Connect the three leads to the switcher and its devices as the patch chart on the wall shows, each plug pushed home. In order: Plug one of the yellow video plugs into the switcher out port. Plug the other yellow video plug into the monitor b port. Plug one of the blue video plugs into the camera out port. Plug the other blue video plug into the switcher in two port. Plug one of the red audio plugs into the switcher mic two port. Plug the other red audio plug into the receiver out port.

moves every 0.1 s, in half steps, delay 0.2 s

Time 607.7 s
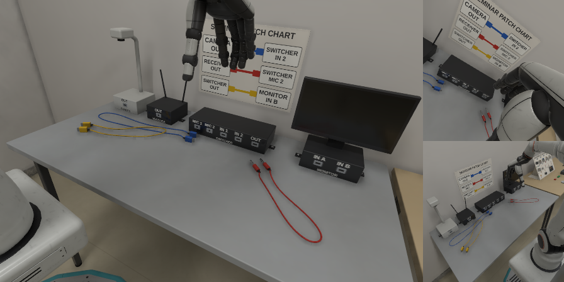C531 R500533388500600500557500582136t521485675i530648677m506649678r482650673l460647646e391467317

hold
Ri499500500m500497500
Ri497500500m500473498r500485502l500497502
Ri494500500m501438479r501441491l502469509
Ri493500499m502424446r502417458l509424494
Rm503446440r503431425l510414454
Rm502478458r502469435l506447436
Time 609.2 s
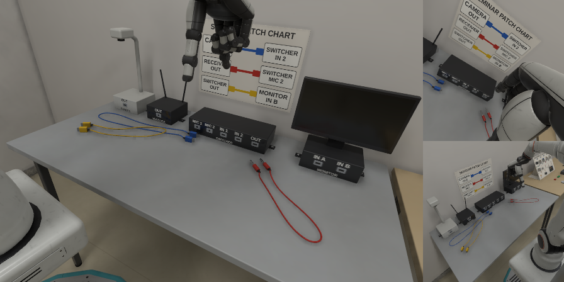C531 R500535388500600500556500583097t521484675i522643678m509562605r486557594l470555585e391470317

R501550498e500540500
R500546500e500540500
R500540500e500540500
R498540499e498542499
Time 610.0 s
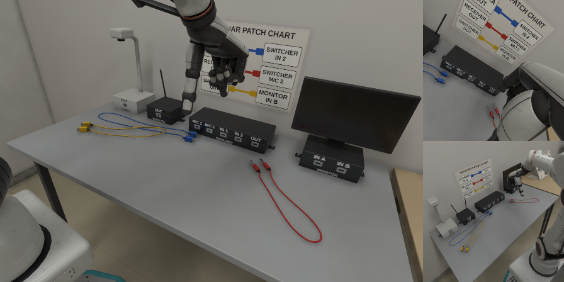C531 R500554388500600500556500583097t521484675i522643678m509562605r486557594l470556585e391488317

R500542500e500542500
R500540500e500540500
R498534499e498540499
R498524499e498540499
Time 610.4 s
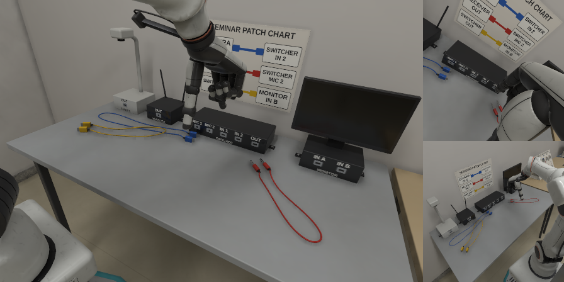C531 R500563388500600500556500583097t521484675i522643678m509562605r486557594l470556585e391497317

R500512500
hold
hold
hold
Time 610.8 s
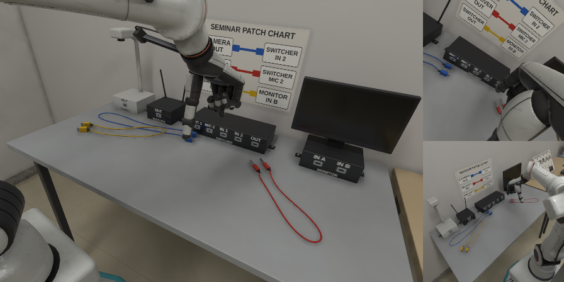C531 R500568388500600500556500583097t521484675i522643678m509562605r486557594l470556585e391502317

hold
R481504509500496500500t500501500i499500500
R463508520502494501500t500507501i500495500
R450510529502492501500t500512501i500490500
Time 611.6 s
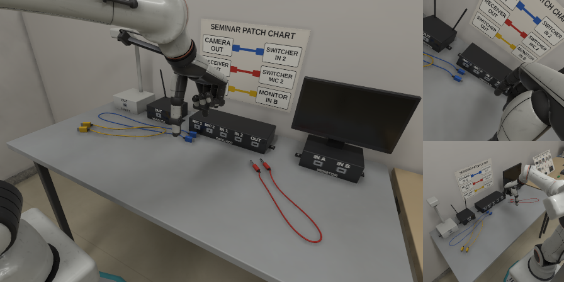C531 R487571396500600502549499587073t522501677i521630678m509562605r486557594l470556585e386503313

R440516534503488503500t500513500i500487500
R442514533503488503500t500511500i500488495
R442514535503486503500t500509496i500488488
R442516535503486503500t500509490i502488480
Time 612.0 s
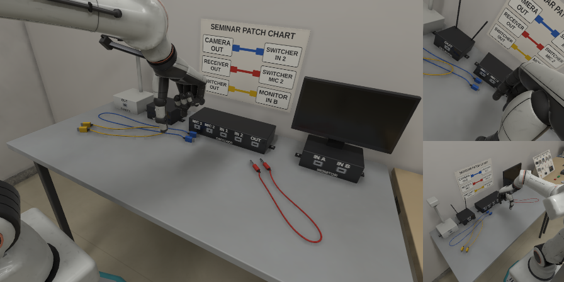C531 R474574403499600503541498591049t522517677i522613677m509562605r486557594l470556585e383504308

R440516534503486503500t501510483i500497491
R440516532503486503500t500506487i501497491
R444516533503486503500t500503491
R442518533503486505500t501504494i500500502l500500499
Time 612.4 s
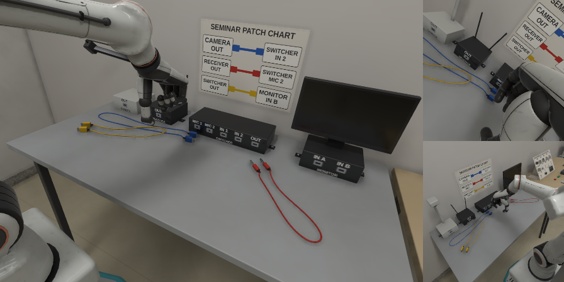C531 R461578411497600504531497595032t523530661i522603661m509562605r486557594l470556585e383505305

R442516533503486505500t501507495i499499505m500500498r500501498l500500498
R444516533503486505500t500501499i500500499m501500500r500501500l500499500
R444518533503486505500t499499504i501496495m500500499r500500499l500500499
R442520533503488505500t499501504i501494495m500500496r499500496l500500497
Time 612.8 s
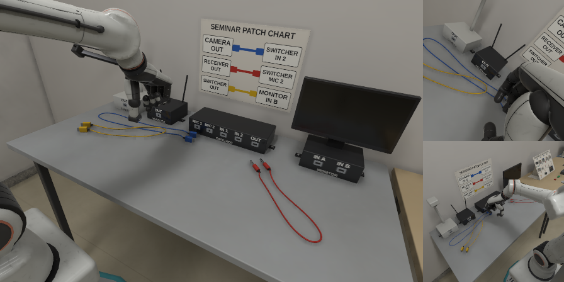C531 R449581418494600505521497598025t523535655i523601661m509562604r486557592l470556584e386505303

R442520533503488505500t500506500i501493496l501501496
R442520533501486504500t501499497i500502500m500500502r500500502l500500502
R442520533501486504500i499505501r500500503l500500503
R442520533502488507500t501496498r500500503
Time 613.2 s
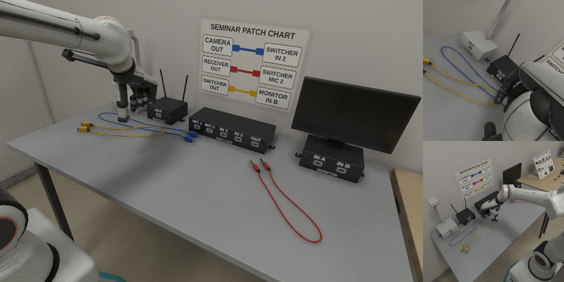C531 R434587426491600503509497600023t523535656i524597656m509562603r486557591l470556583e390504304

R444520533502488507500r500500502l501500501
R444522533500488506500
R442524533500490506500r500500501
R445524532501490504500
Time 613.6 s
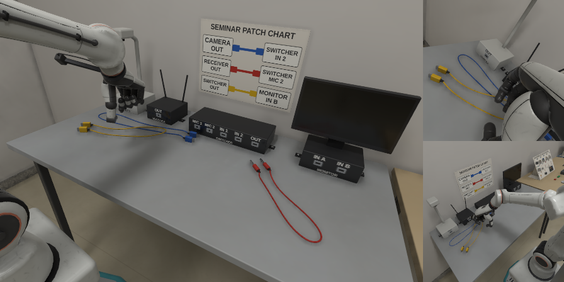C531 R423591433488599502501498600027t523532655i523600656m509562605r486557594l470556585e394503307

R445524530501490504500
R445524532500490506500
R445526532500492506500
R447528532500494506500
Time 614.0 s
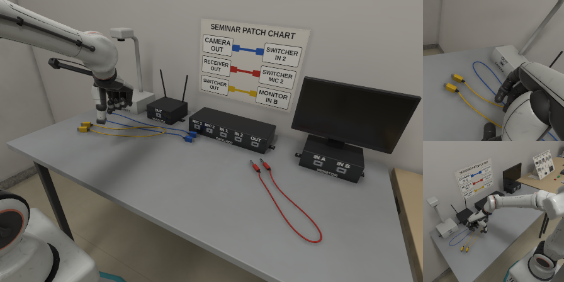C531 R410596439485599500494499600027t524532655i523600656m509562605r486557594l470556585e398502313

R448530528500494506500
R448534528501494504500
R448534526501496504500
R458530521
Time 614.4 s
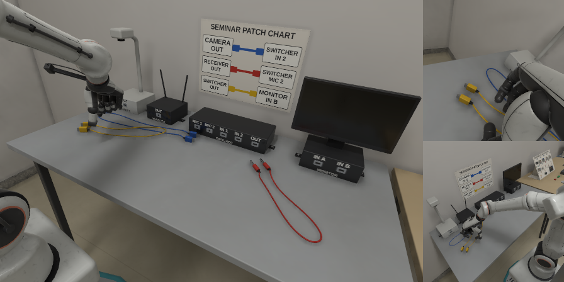C531 R398603446482598497488500599027t524532655i523600656m509562605r486557594l470556585e400502322

R473522515501500504500
R486512506
hold
hold
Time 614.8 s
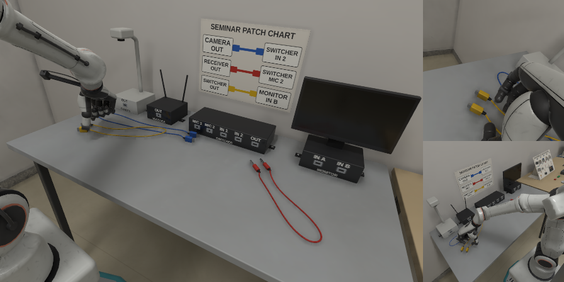C531 R391608449480598496487501599027t524532655i523600656m509562605r486557594l470556585e401502327

R502496501
R496500501
R467508499502502501500
R436516498
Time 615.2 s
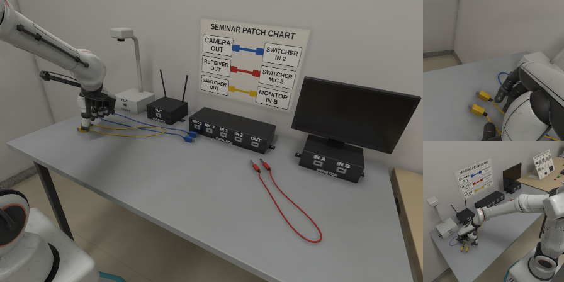C531 R391608450479598497488500599027t524532655i523600656m509562605r486557594l470556585e401502327

R421520499
R425522499502502501500
R452522498
R484524497
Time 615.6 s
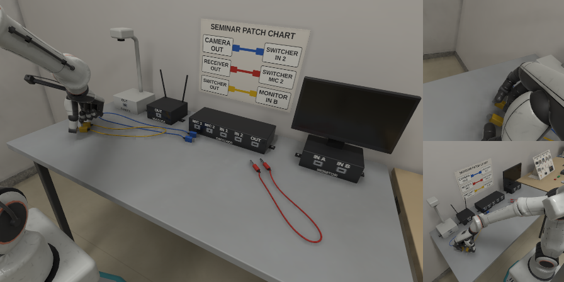C531 R376613450479598498489500599027t523533655i523600656m509562605r486557594l470556585e400502328

R501526498
R502524499
R501514498
Ri500501501
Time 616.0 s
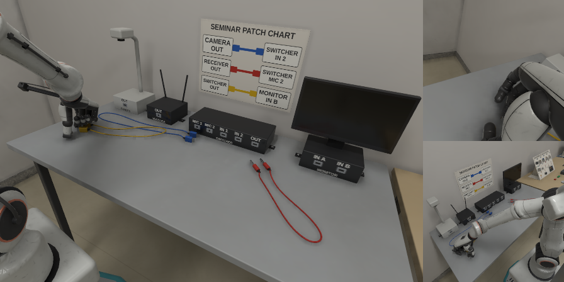C531 R374617450479598499489499599027t524532654i524600656m509562605r486557594l470556585e400502331

Rt499500501
Ri500502501
R502508499t499500502
R509484498m500500501
R519458499
R539450501
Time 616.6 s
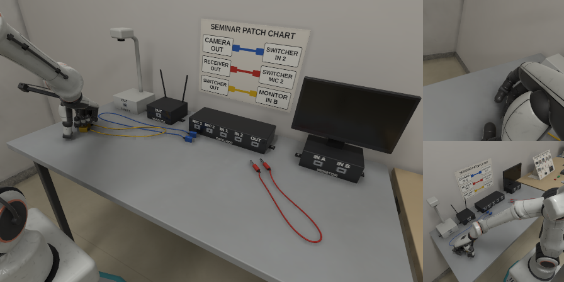C531 R374617450479598499489499599027t524533654i524600656m509562605r486557594l470556585e400502330

R561466499i500499500
R571478500t500500499
R566480501m500500499
R542486500
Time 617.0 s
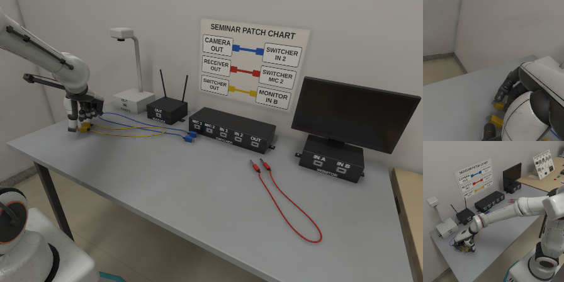C531 R383609450479598499489499599028t523532655i524601657m509562606r486557594l470556585e401502326

R515496498
hold
hold
hold
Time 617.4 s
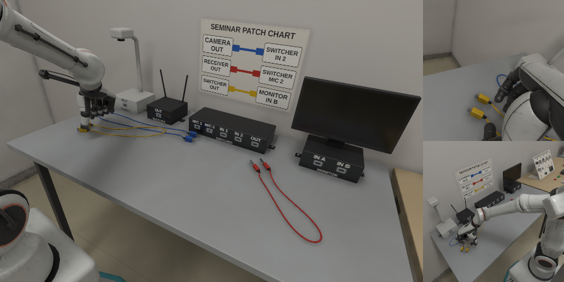C531 R391607450478598499489499599028t523532655i524601656m509562605r486557594l470556585e401502326

hold
hold
R501498496
hold
hold
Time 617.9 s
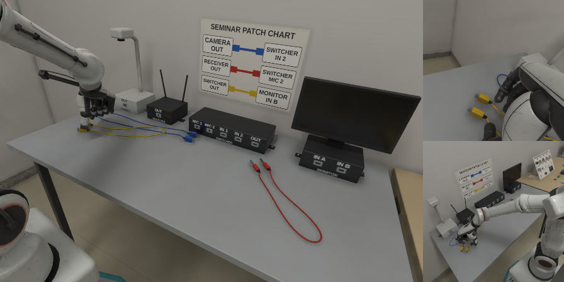C531 R390607450479598498489499599028t523532655i524601656m509562605r486557594l470556585e401502326

hold
R482518490506500500500t501508500i500494500
R465534483513500500500t501513500i501489500
R472536483518500501500t501513500i501488500
R495524490518500501500i501488500
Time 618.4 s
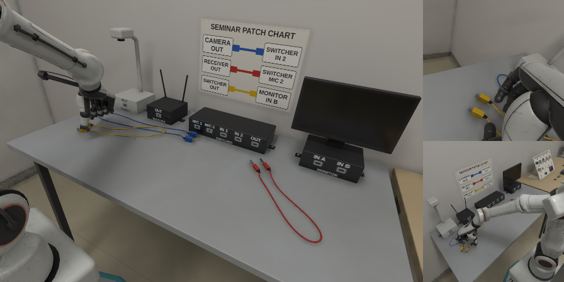C531 R388610449479598501489497599022t524536655i524597657m509562605r486557594l470556585e401502325

R505514491510502501500t500504500i501495500
R505502491499502502500t500503500i501495500
R501496490487500500500t500505500i500496500
R500492492480500498500t500497499i500495499r500500499l500500499
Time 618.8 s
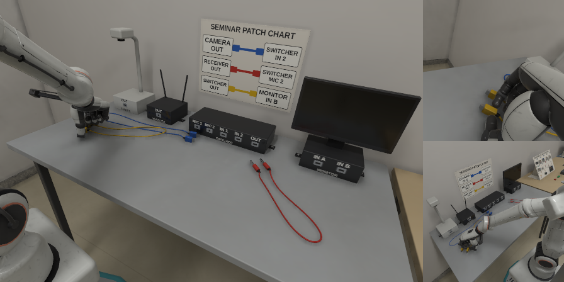C531 R386614447478597510490488599004t524548655i525585657m509562605r486557594l470556585e400502322

R500492494476500497500t500499500i500498500r500501500l500499500
R502494492471500498500t500499500i500499499r500501500l500499500
R503496490472500496500t501505499i501497498m500500499r500500499l500500499
R503500489484500497500t500503500i500499500m500500501r500499500l500501500
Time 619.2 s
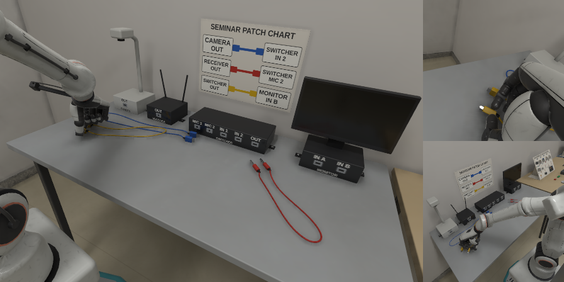C531 R386613445479598496490502599003t524547654i526582657m509562605r486557594l470555585e401502326

R502504492t500502500i500498500m500500501l501501500
R501504502496498499500t500503499i500496499m500500497r500500497l501501498
R499504510t500501500i500501500m500501500r500501500l501500500
R500502508498500499500r500500501
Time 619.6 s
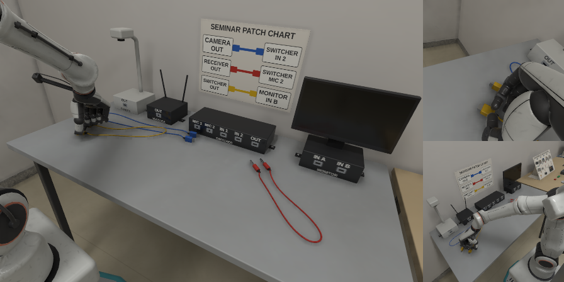C531 R386614443481597486490513599000t525551654i526580656m509561605r486557594l470556584e401502329

Ri499504502
R501500498
Rt500501500i499503502
Ri499503502
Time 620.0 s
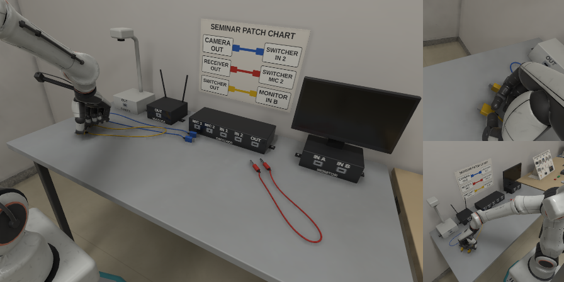C531 R386614445481597484490514598000t525551655i526580656m509562605r486557594l470556584e401502330

R499500498504500501500t499496500i498508502
R499498498516498503500t499494500i498510502
R501498498528498504500t500494500i499510502
R501498498530500503500t501497500i499507501
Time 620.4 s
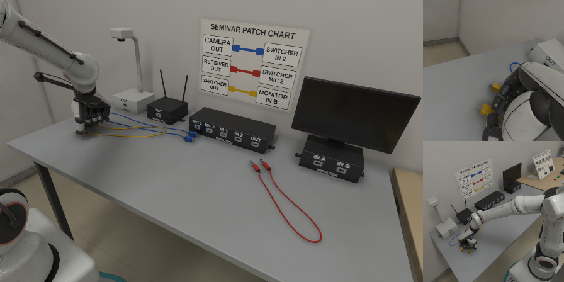C531 R386614445481597486490512599003t524550655i525584656m509562605r486557594l470556584e401502328

R502498501i500499499
R502498507498500501500t500501500i500496499
R501502511479500500500i501495499
R500504508468500497500
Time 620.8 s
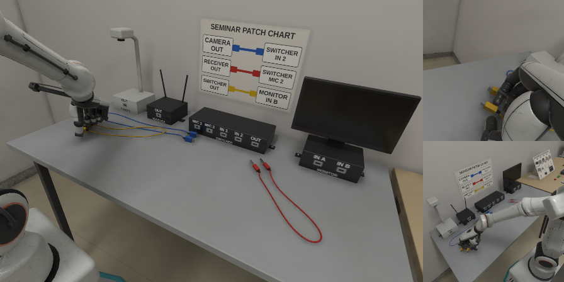C531 R386614446479598501489497599010t525545655i524591657m509562605r486557594l470556584e401502325

R500506506462500495500
R501512498466500496500
R503512490480500498500
R502504486502500501500
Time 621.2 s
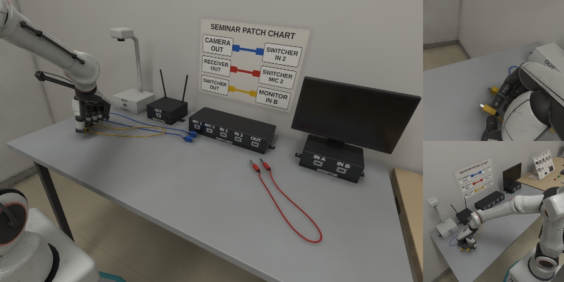C531 R386614447481596480489519598007t524546655i526586656m509562605r486557594l470556584e401503336

R501506484522500502500
R500510485532498503500
R503510490532496503500
R504508493522498502500
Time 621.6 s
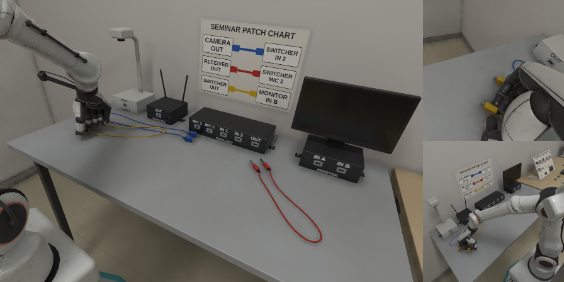C531 R386616444480597484489514598007t524546655i525587657m509562605r486557594l470556584e401502330

hold
hold
R500498500t500499500i500498500r500500499
R499478504500506500500t500502499i500496499m500499497r500501497l500500497
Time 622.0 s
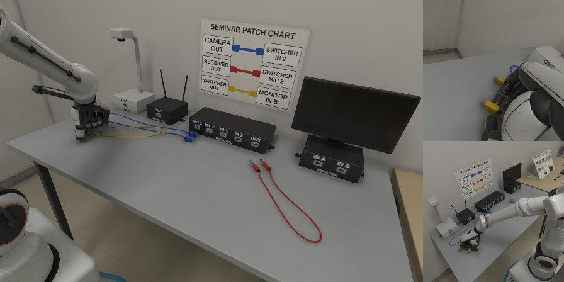C531 R386617444479598497487500599007t524547654i525587656m509562605r486557594l470556584e401502326

R496458507498508499500t501505497i501493497m500499495r500500496l500500496
R497460511484506497500t501507497i501493497r500500496l501500496
R498482512468502497500t500500501i500500501m500500503r500500503l500500503
R502498509473500498500t499501503i499500503
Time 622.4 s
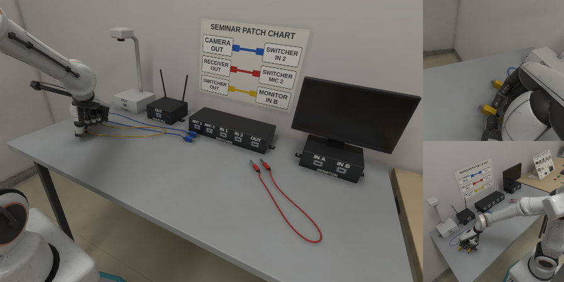C531 R385612445479598496491502600000t525550653i526581654m509561601r486557590l470556581e401502325

Rt499501502
Rt500501500i500498500r499500500l501500500
Rt500501500i500499500r499500500l501500500
R501498498500500500500
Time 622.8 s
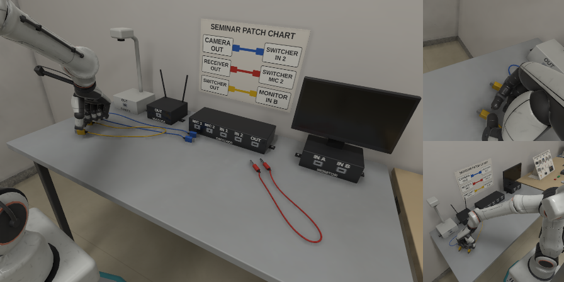C531 R386611446481596482491517598000t524552654i526581657m509561605r486557594l470556584e401502332

R500500500485500500500
R499504502467500499500
R501506502470500497500
R501506502
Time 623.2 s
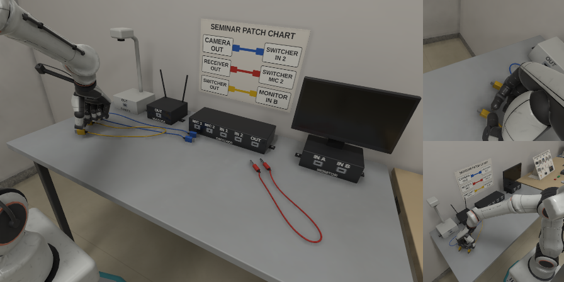C531 R385611446481594471492528596000t524552654i526581657m509561605r486557594l470556584e401503337

R501504498496500499500
R499504496
R501502490504500501500
R502502486508500500500
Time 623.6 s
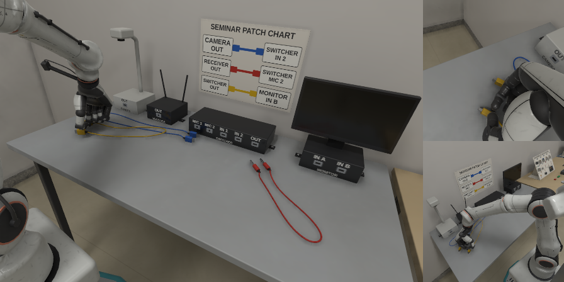C531 R385613446482592465492534594000t524553654i526581657m509561605r486557594l470556584e401504342

R502504480515500500500t500500501
R503506476522500502500
R504508474524500503500
R503508476520500502500
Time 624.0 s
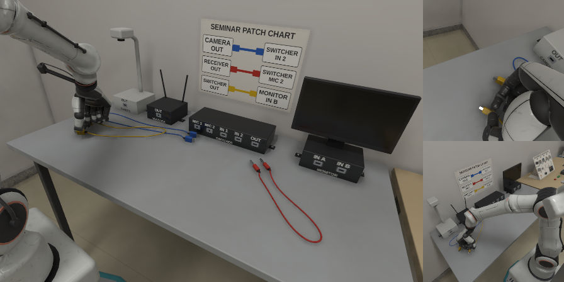C531 R386613443481595475492524597000t524552654i526581657m509561605r486557594l470556584e401503333

R501506482514500502500t500502500
hold
R501502496500500500500i500501500
Rt500501499
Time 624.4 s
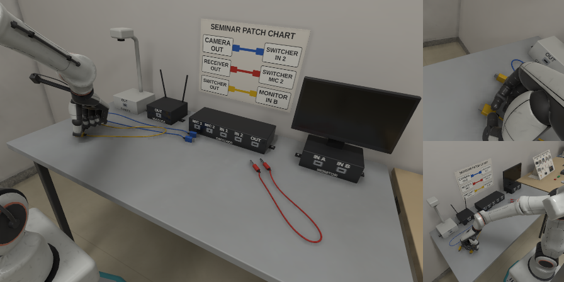C531 R386614440480597485491513599000t524553655i526580656m509561605r486557594l470556585e401502326

R501502498
hold
hold
R501500498512498502500t500499499i499502501
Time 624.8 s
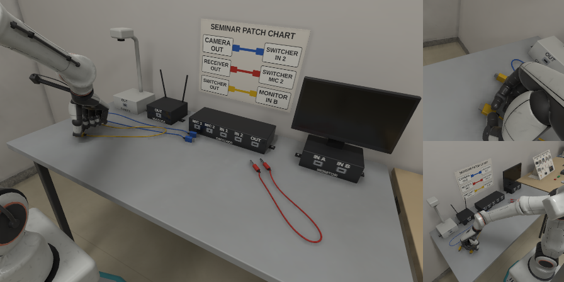C531 R386614440480597485491514599000t524553655i526580656m509561605r486557594l470556585e401502326

R500498500524498503500t500493500i499508501
R501496498530500503500t500492500i498510501
R502496501525500501500t500495500i499509501
R501498504504500499500i500501500
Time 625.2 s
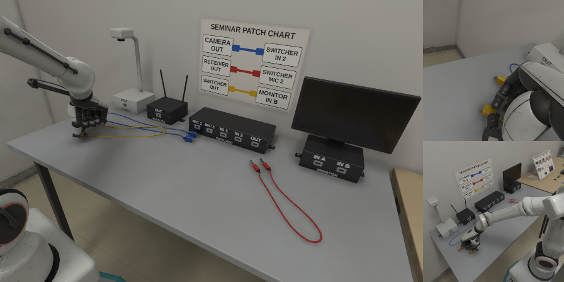C531 R386614441479598498490499600006t524547655i525587657m509562605r486557594l470556585e400502320

R499502510485500500500i500498500
R499504510471500500500i500497499
R502504509463500497500
R503502505466500496500
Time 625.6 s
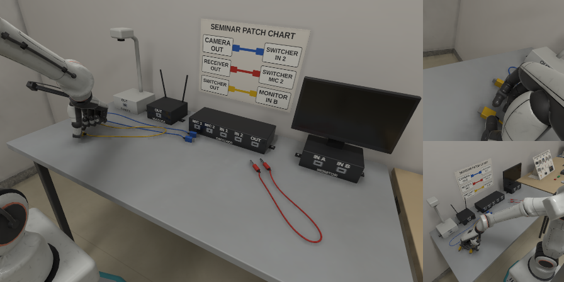C531 R385614442479597492490506599008t524546654i525589657m509561605r486557594l470556585e400502325

R504502495478500496500i500499500
R502500486496500499500
R501506484516500503500
R500510485530498503500
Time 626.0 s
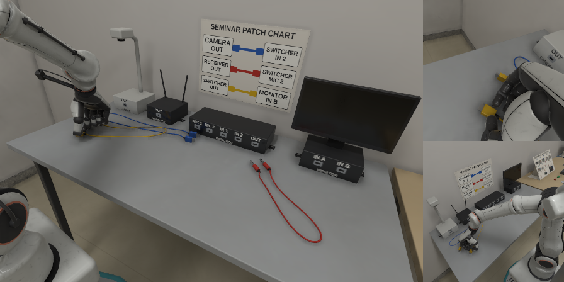C531 R386615441481595476491523597008t524546654i525588657m509561605r486557594l470556585e401502332

R502512488532498503500
R502508492527498502500
hold
R503502497504500501500
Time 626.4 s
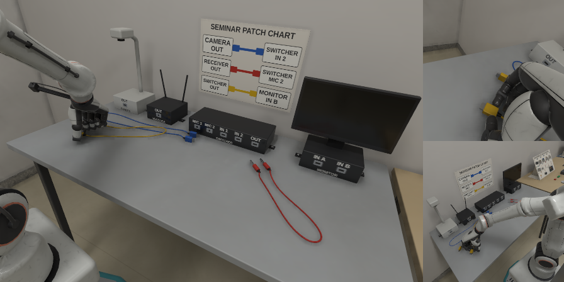C531 R386617440479598496489502599007t524546654i525588656m509561605r486557594l470556585e400502323

R502502499
hold
Rt500500501
Rt500503501i501496501
